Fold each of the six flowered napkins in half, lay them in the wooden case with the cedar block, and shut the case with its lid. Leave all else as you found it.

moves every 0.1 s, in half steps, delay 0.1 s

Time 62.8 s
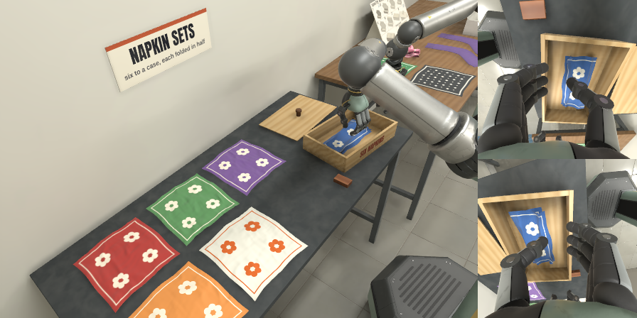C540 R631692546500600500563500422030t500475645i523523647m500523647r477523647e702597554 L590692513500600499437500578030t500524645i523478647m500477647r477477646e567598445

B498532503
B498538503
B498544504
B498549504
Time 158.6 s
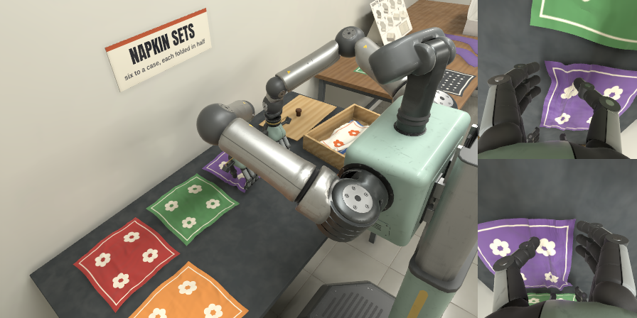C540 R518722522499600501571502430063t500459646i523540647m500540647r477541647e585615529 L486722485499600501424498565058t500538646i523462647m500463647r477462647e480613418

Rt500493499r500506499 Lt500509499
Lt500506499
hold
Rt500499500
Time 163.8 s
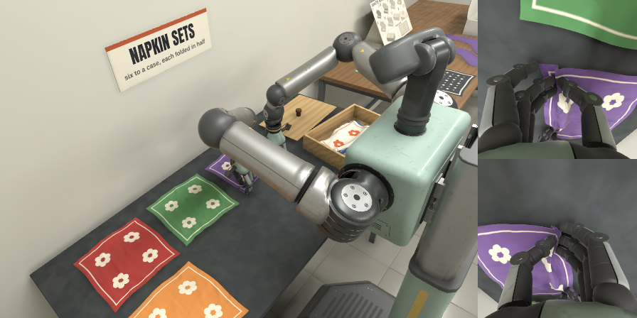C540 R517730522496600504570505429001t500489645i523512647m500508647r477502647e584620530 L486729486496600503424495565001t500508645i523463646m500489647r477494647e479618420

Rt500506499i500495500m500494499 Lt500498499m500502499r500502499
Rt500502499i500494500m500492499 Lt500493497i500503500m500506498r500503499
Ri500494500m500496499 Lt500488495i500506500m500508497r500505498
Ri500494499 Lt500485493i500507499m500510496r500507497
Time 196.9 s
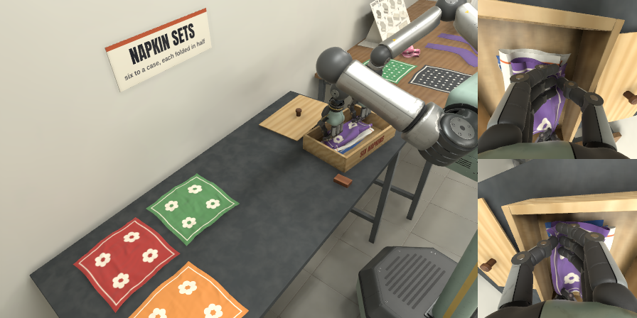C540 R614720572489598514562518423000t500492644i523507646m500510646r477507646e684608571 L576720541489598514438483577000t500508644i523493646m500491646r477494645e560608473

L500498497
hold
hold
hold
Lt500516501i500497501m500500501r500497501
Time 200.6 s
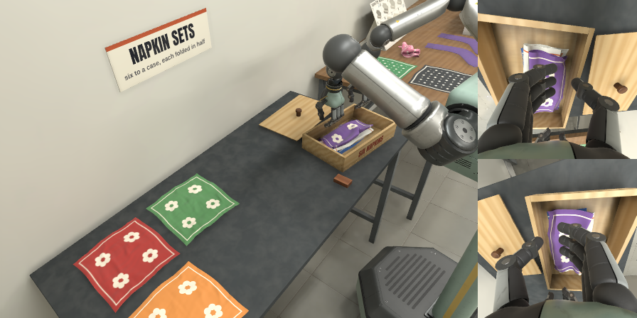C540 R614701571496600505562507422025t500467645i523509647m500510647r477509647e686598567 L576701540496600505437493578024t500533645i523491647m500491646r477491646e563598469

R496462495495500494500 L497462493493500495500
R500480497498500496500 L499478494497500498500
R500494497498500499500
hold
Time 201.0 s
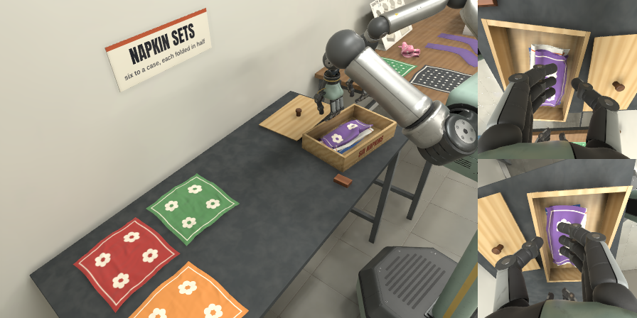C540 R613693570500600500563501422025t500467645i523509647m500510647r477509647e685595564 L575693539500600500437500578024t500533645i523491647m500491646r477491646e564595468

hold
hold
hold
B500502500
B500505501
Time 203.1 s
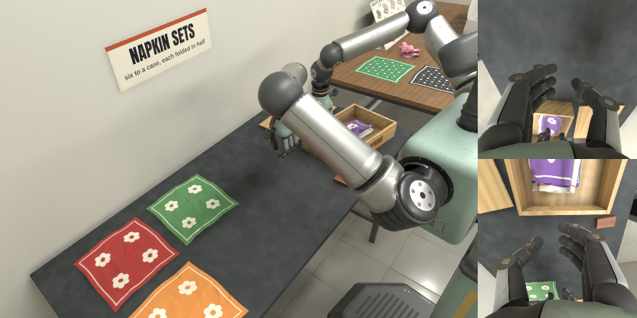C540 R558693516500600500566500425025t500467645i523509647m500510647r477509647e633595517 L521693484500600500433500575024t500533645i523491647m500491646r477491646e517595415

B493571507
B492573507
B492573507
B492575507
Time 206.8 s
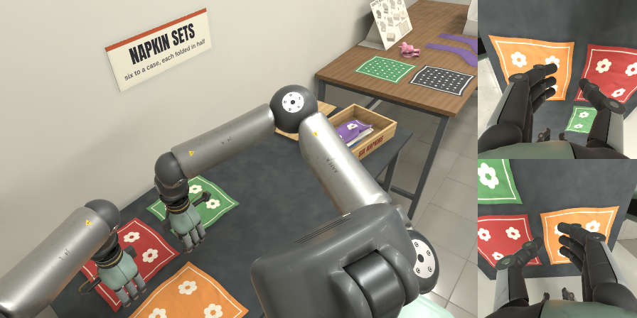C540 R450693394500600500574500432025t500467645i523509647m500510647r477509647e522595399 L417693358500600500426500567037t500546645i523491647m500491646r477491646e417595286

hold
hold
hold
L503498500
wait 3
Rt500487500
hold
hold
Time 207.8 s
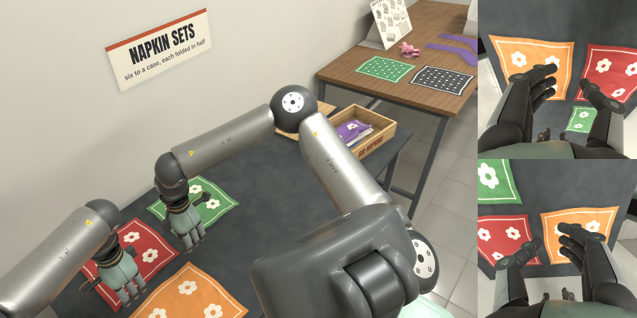C540 R450693394500600500574500432030t500462645i523509647m500510647r477509647e522595399 L417693358500600500426500567037t500546645i523491647m500491646r477491646e417595286

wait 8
R503498500
hold
hold
hold
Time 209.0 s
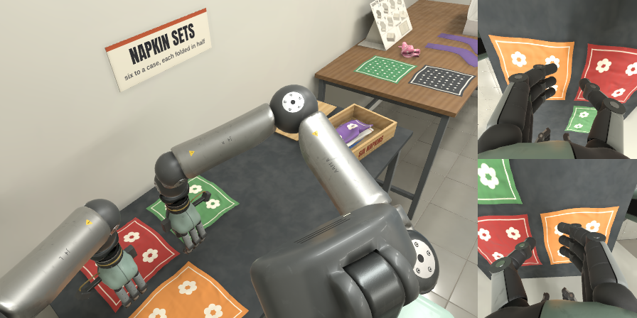C540 R450693395500600500574500432038t500455645i523509647m500510647r477509647e522595399 L417693358500600500426500567037t500546645i523491647m500491646r477491646e417595286

R498510499 L500510497
R494522498 L496522495
R488538496 L492538494
R483548496 L487550494
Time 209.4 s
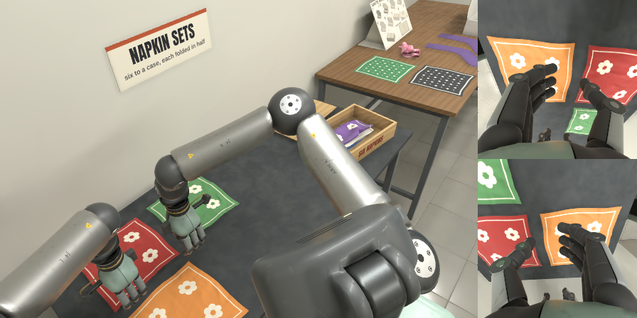C540 R450695394500600500574500432038t500455645i523509647m500510647r477509647e521596400 L417695358500600500426500567037t500546645i523491647m500491646r477491646e417596286

R485556497 L489556492
R488556496500500500500 L490556490500500500500
R491558496 L493558493
R492558497 L493558495
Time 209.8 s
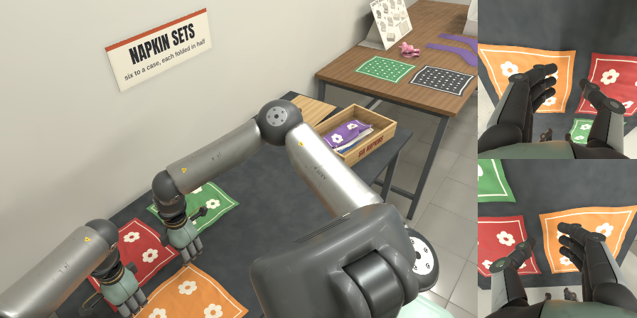C540 R446707394500600500574499432038t500455645i523509647m500510647r477509647e515603401 L414707357500600500426500568037t500546645i523491647m500491646r477491646e413603288

R496558499 L495558497498500499500e482552512
R496558499500500500500 L498558496
R498556499 L500556497
R501552498e486548510 L501552498
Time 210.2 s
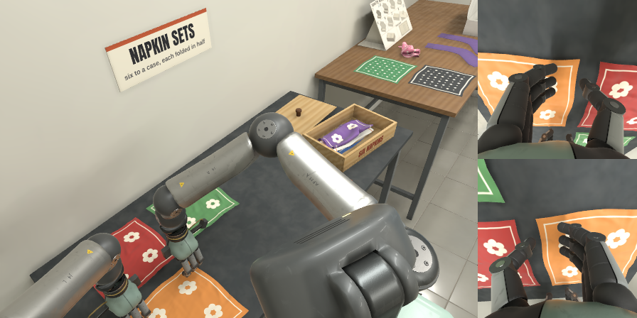C540 R444722394501600499574499432038t500455645i523509647m500510647r477509647e510612401 L412722356501600499426502568037t500546645i523491647m500491646r477491646e410612290

R504540498e490542510 L503540500
R504528498 L503526500
R501514498 L501512498
hold
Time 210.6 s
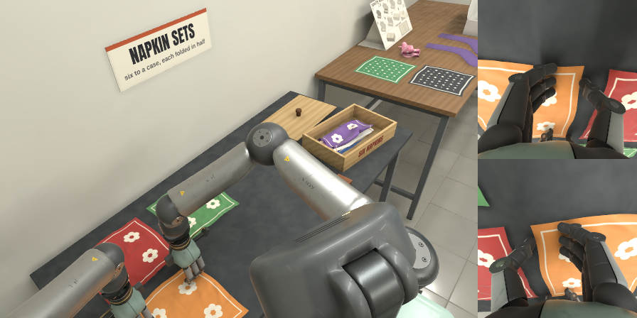C540 R444730394501600499574499432037t500455645i523509647m500510647r477509647e509619403 L413730356501600499426502568037t500546645i523491646m500491646r477491646e409618292

L501500498
hold
Lt500490500
Lt500481501
Lt500481500
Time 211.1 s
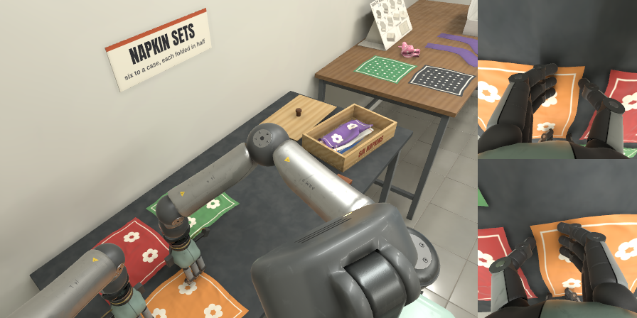C540 R444730394501600500574499432037t500455645i523509647m500509647r477509647e508619403 L413730356501600499426501568033t500542645i523491646m500491646r477491646e409618292

Lt500481500
Lt500481499
Lt500482498
Lt500482498
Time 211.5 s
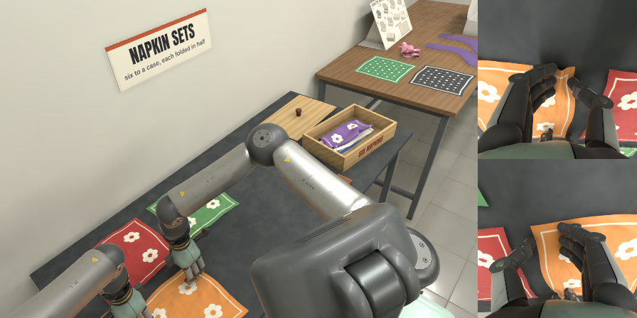C540 R444730394501600500574499432037t500455645i523509647m500509647r477509647e508619403 L412730356500600499426501568017t500525646i523491647m500491646r477491646e409618292

Lt500483497
Lt500484497
Lt500487496
Lt500494497
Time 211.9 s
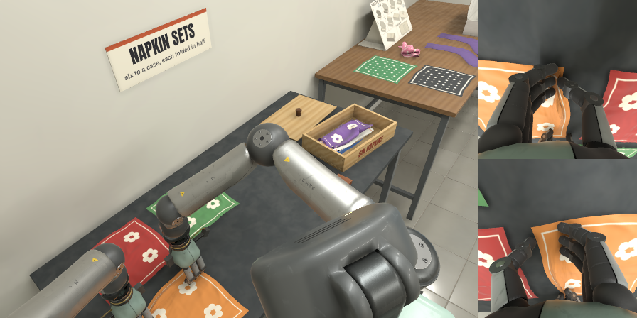C540 R444730394501600500574499432037t500455645i523509647m500509647r477509647e508619403 L413730356501600499426501568000t500508644i523491646m500490646r477491646e409618292

Lt500497498m500501500
hold
Rt500511500
Rt500518501
Rt500519501
Rt500518500 Lt500497498
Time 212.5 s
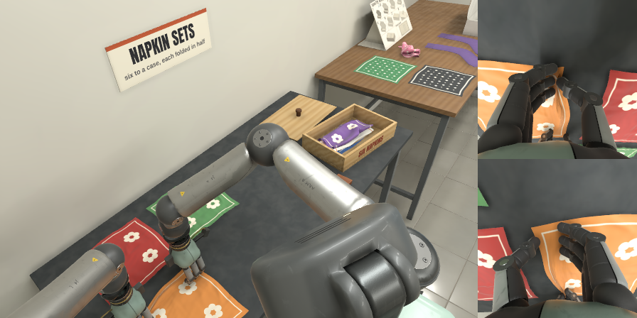C540 R444730394501600500574499432030t500462645i523509647m500509647r477509647e508619403 L413730356501600499426501568000t500507644i523491646m500489647r477491646e409618292

Rt500519499
Rt500519498
Rt500519497
Rt500519496
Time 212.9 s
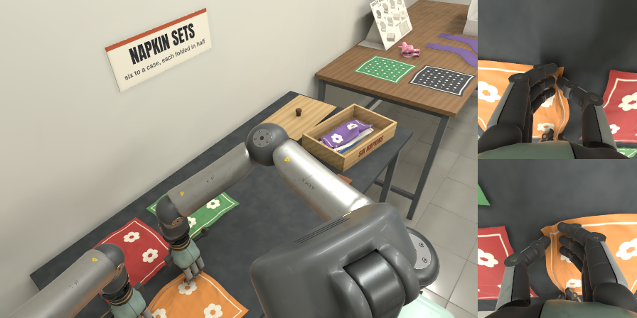C540 R444730394500600500574500432010t500482646i523509647m500510647r477509647e508619403 L413730356501600499426501568001t500508644i523491646m500489646r477491646e409618292

R504502498t500519494
Rt500512496
Rt500505498
Rt500502499
Rt500501499
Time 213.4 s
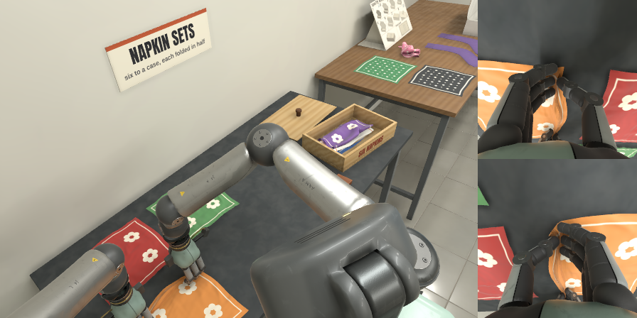C540 R444730394500600500574499432000t500494643i523509647m500512647r477509647e508619403 L413730356501600499426501568001t500508644i523491646m500489646r477491646e409618292

Li500503499m500510495r500503499
hold
hold
hold
Lt500495498
Lt500494497
Lt500495498
Lt500496498
hold
hold
Ri500497499m500489495r500497499
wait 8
R503492500 L503492500
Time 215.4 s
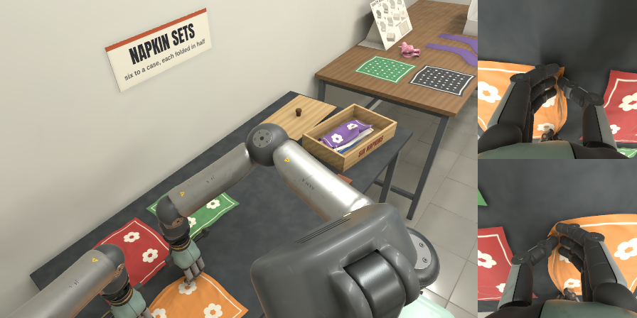C540 R444730393501600499574499433000t500493643i523507646m500510646r477507646e508619403 L413730356501600499426501568000t500509644i523494646m500491645r477493646e409618292

R503484500 L503482500
R504474498 L504474498
R506466495 L503468495502500501500
R506464495 L503466495
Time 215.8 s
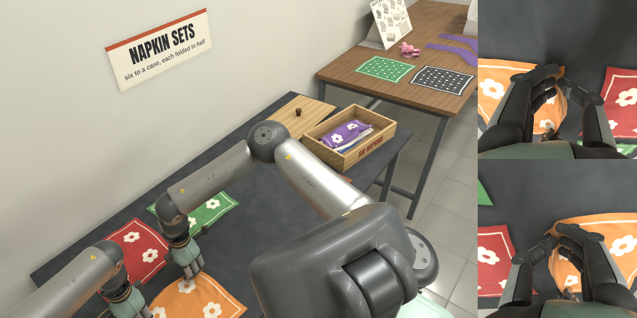C540 R445726393501600500574499432000t500493643i523506646m500510646r477507646e509618403 L413726356501600499426501568000t500508644i523494646m500491645r477494645e409616291

R506466495 L504464498
R505466496 L504466498
R505466496 L504468498
R503472495502500501500 L505474496
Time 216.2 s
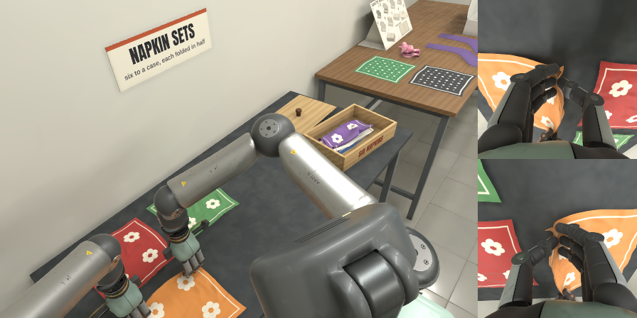C540 R446719393500600500574499432000t500493643i523506646m500510646r477507646e512613403 L413719356500600500426500568000t500508644i523494646m500491645r477494645e409612289

R503478495 L504478498
R504488498
L501496498
hold
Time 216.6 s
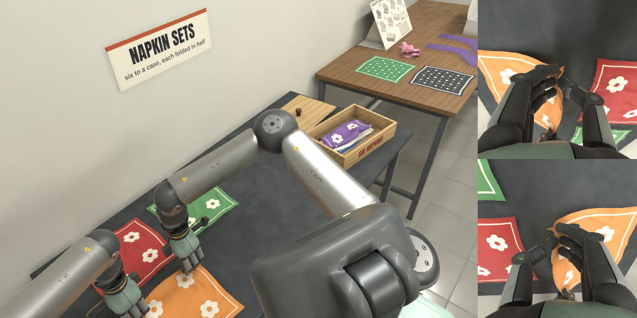C540 R446715392500600500574500432000t500493643i523506646m500510646r477507646e513611403 L414715355500600500426500568000t500508644i523494646m500491645r477494645e409610288

hold
hold
R502490497 L504488498502500501500
R503478495 L504478498
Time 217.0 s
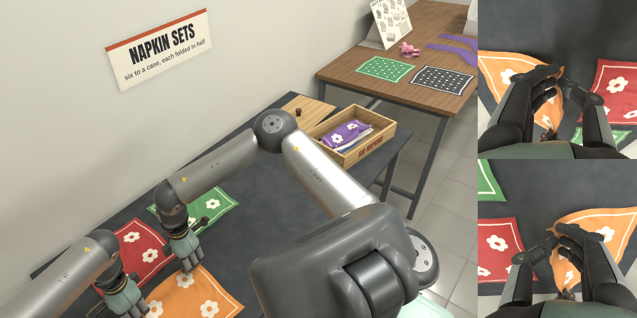C540 R446715392500600500574500432000t500493643i523506646m500510646r477507646e513611403 L414715355500600500426501568000t500508644i523494646m500491645r477494645e409610288

R505466496 L504466498
R507456497 L505456496
R508446496 L506446499
R509438494e514464488 L506438499e516466494
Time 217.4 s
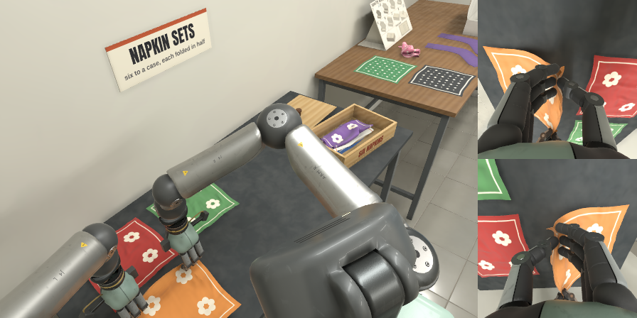C540 R447707392500600500574500432000t500493643i523506646m500510646r477507646e515607403 L414707355500600500426500568000t500508644i523494646m500491645r477494645e410606286

R509436494 L507434497e519464494
R508434496 L507434497e517466493
R506434499 L504434498
R503434500 L503434500
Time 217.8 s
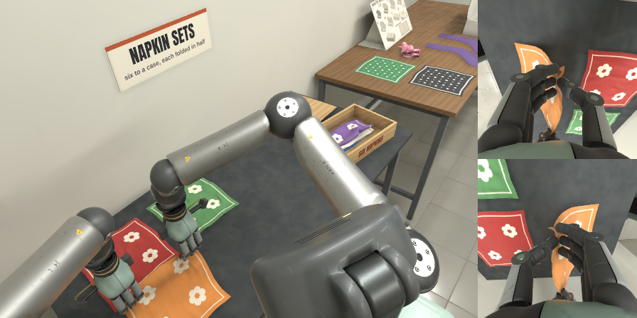C540 R448693391500600500574500432000t500493643i523506646m500510646r477507646e519599400 L415693355500600500426500568000t500508644i523494646m500491645r477494645e413598283

R504436498 L504436498
R504434498 L504434498
R504434498 L503432500
R503434500e506460467 L503434502
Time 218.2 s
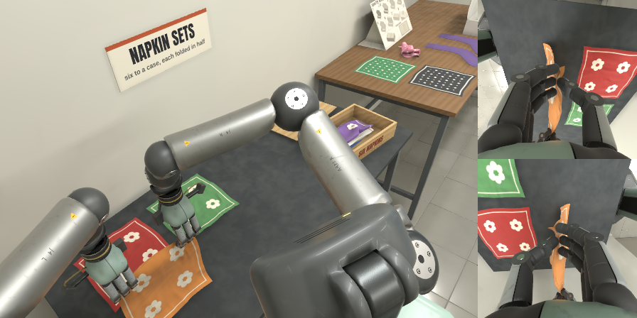C540 R448679391500600500574500433000t500493643i523506646m500510646r477507646e522592397 L415679355500600500426500568000t500508644i523494646m500491645r477494645e417592281

R502436501e506454460 L504436501e531466505
R503434502e504462463 L503434502e544456504
R504436501e502472470 L503434502e543460505
R503436502e502470462 L503436502e538470509
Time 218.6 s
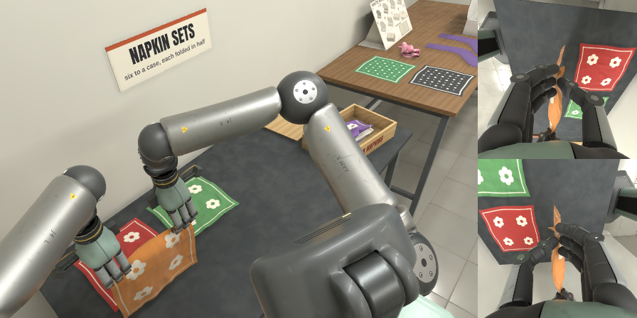C540 R449665391500600500574500433000t500493643i523506646m500510646r477507646e524583390 L415665356500600500426500567000t500508644i523494646m500491645r477494645e424584280

R502444504e500468458 L503444502e532478510
R502452501e498476464 L502454501e534478511
R502464501e494486477 L502464501e530480509
R502476501e493492485 L502474501e523486509
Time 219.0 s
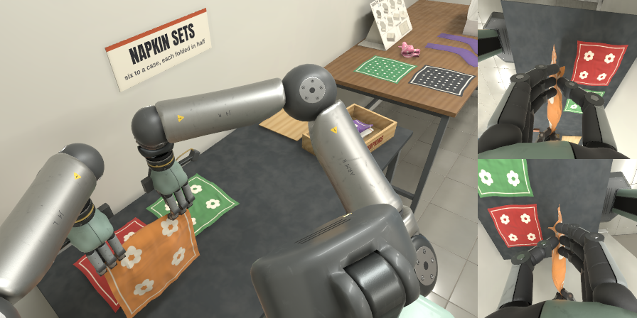C540 R449654392500600500574500433000t500493643i523506646m500510646r477507646e526576383 L416654357500600500426500567000t500508644i523494646m500491645r477494645e431577281

R503488500 Le513494506
L503496500
hold
R501498498
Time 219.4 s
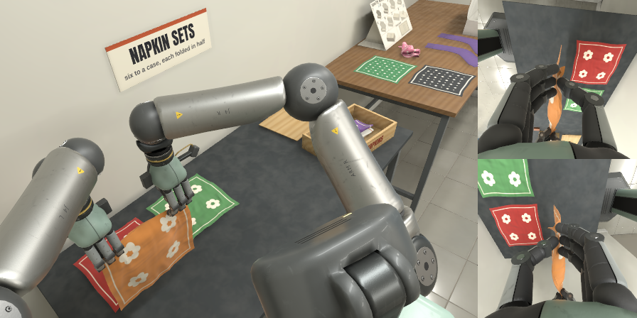C540 R449652393500600500574500433000t500493643i523506646m500510646r477507646e526575381 L416652357500600500426500567000t500508644i523494646m500491645r477494645e435575281

hold
B500498500
L501498498 B501494499
B501488499
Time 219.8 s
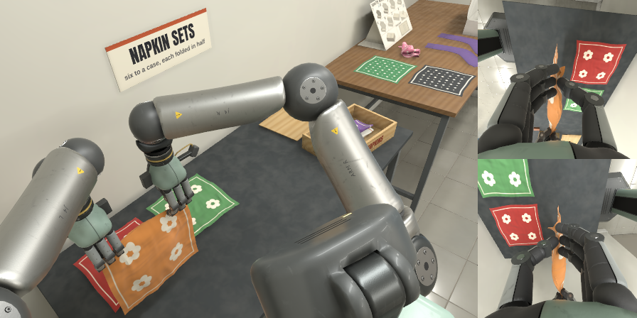C540 R449652393500600501574500433000t500493643i523506646m500510646r477507646e526575381 L416652357500600500426500567000t500508644i523494646m500491645r477494645e435575281

B502483498
B503477498
B504472497
B504467497
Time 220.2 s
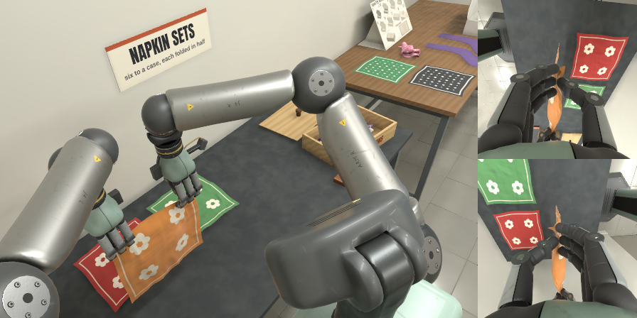C540 R454652400500600501573500432000t500493643i523506646m500510646r477507646e530575386 L421651364500600500426500568000t500508644i523494646m500491645r477494645e439575287

B504462496
B505458496
B506454495
B506449495
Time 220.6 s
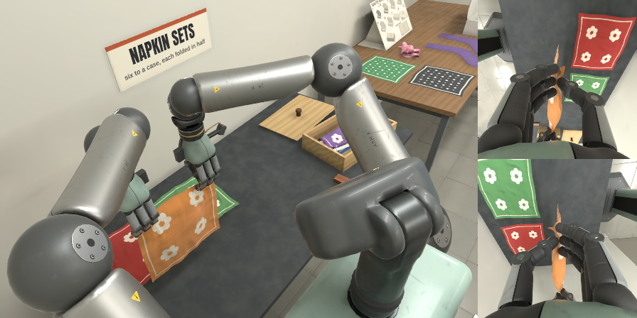C540 R464652413500600500573500431000t500493643i523506646m500510646r477507646e541575400 L431652377500600500427500569000t500508644i523494646m500491645r477494645e449575301

B506445494
B507442494
B507439493
B508436493
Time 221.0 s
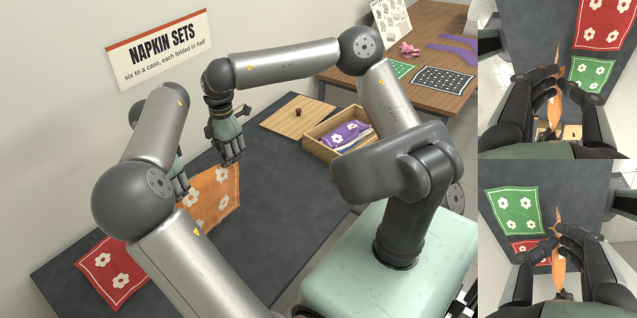C540 R483652436500600501571500430000t500493643i523506646m500510646r477507646e557575419 L448651401500600500429500570000t500508644i523494646m500491645r477494645e463575322

B508434493
B508430493
B508428493
B508429493
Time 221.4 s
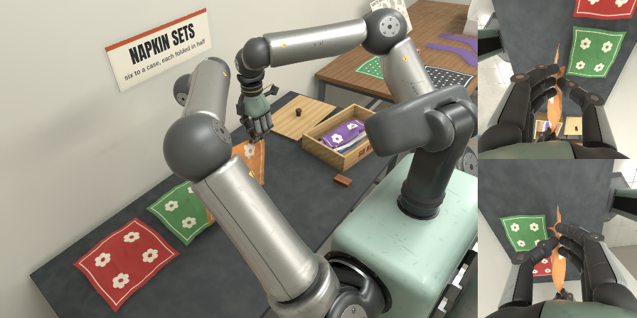C540 R503652461500600501570500428000t500493643i523506646m500510646r477507646e577575442 L468652427500600500430500571000t500508644i523494646m500491645r477494645e481575347

B509427492
B509427492
B509426493
B508427493
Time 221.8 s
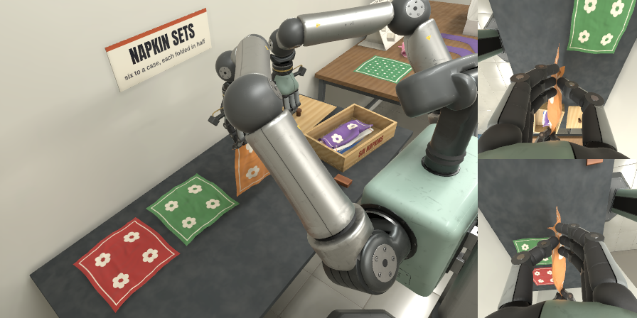C540 R524652484500600500568500427000t500493643i523506646m500510646r477507646e600575467 L488651451500600500432500573000t500508644i523494646m500491645r477494645e501575374

B508427493
B508429492
B508431493
B508433493
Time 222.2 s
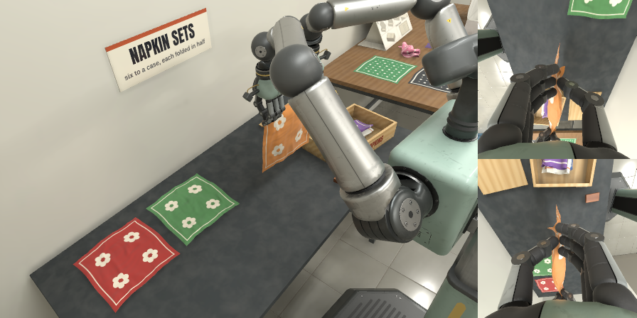C540 R551652514500600500567500425000t500493643i523506646m500510646r477507646e623575491 L514651482500600500433500575000t500508644i523494646m500491645r477494645e523575401

B508435493
B507437493
B507440494
B507443494
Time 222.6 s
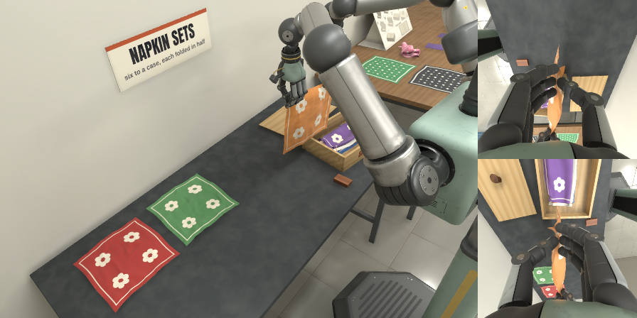C540 R569652534500600500565500424000t500493643i523506646m500510646r477507646e644575512 L532652502500600500435500576000t500508644i523494646m500491645r477494645e542575424

B507447495
B506451495
B505456495
B504460496
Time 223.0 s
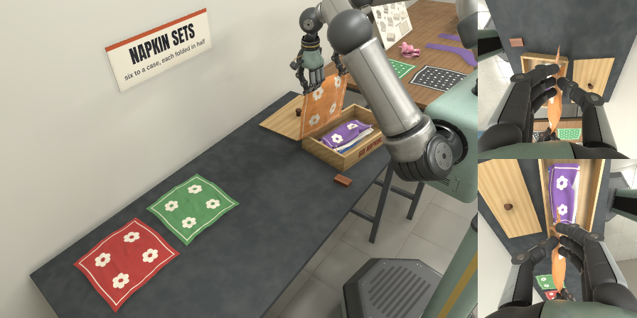C540 R588652552500600500564500423000t500493643i523506646m500510646r477507646e662575529 L550651521500600500436500577000t500508644i523494646m500491645r477494645e558575443

B504466497
B504470497
B503475497
B502480498
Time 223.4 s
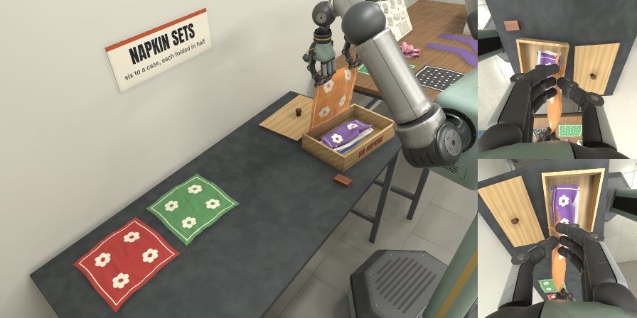C540 R601652565500600500563500422000t500493643i523506646m500510646r477507646e674575541 L563651535500600500437500578000t500508644i523494646m500491645r477494645e569575456

B502486499
B501491499
hold
hold
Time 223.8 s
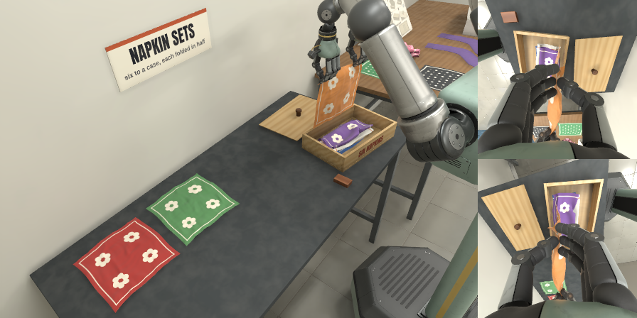C540 R606652570500600500563500422000t500493643i523506646m500510646r477507646e679575546 L568651540500600500437500578000t500508644i523494646m500491645r477494645e574575461

hold
hold
hold
hold
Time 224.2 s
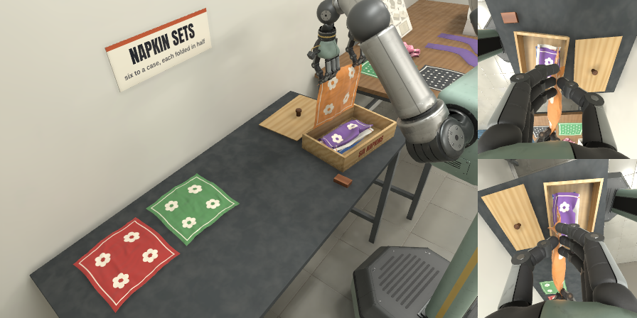C540 R605652569500600500563500422000t500493643i523506646m500510646r477507646e679575546 L567651539500600500437500578000t500508644i523494646m500491645r477494645e574575461

hold
hold
hold
hold
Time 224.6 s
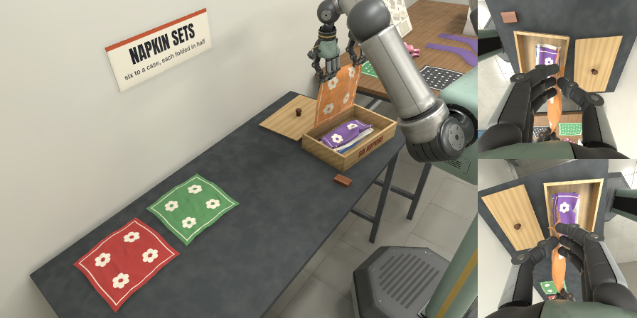C540 R605652569500600500563500422000t500493643i523506646m500510646r477507646e679575546 L567651539500600500437500578000t500508644i523494646m500491645r477494645e574575461

hold
hold
R504502501 L504502501
R508506503 L508506503
R513510506 L511510505
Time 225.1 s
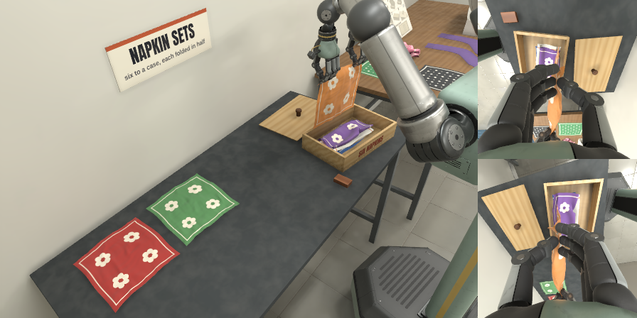C540 R605652569500600500563500422000t500493643i523506646m500510646r477507646e680575546 L567652539500600500437500578000t500508644i523494646m500491645r477494645e574575461

R514512508 L514512508
R517516507 L516516509500502500500
R517520507500502500500 L516522509
R514526508 L514528508
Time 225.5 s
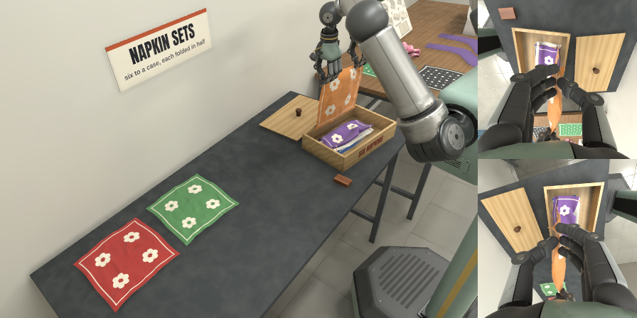C540 R608655571500600500563500422000t500493643i523506646m500510646r477507646e682576549 L570655541500600500438500578000t500508644i523494646m500491645r477494645e574576463

R511530505 L511530505
R506534502 L505534503
R503536500 L503536500
R502536497 L502536497
